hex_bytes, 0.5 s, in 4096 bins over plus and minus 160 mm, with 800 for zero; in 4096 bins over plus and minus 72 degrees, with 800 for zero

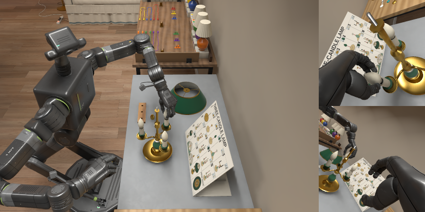R -193 857 554, 43 76 48, 51 -65 57, 49, tips 15 15 124, 24 79 125, 6 78 125, -10 40 66, -22 39 60. L 34 956 955, 0 100 1, -63 -1 78, 24, tips 16 -28 124, 24 -66 125, 6 -67 126, -10 -40 60, -21 -40 54. Base. Camera 1197, 0 69 73, 100 0 0

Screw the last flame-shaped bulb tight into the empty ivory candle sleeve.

8008008008008008007D98008008008008008008008008008008008008008008008047FA7FE804801D20E6E7FE84180E8067DF8118027DC80F7F57EB7EA7FB7F07E3800800800
